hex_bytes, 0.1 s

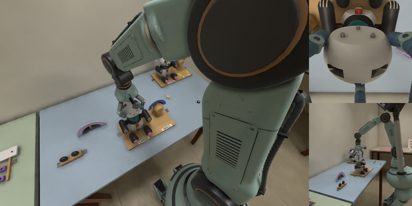R -117 474 342, 0 100 1, -100 0 -2, 87, tips 0 -56 147, 43 24 146, -44 24 146. Base. Head -31 52. Camera 675, 0 79 62, 100 0 0

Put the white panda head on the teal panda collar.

7FC7FC81E8008008007E6800800800800800800800800800800800800800800
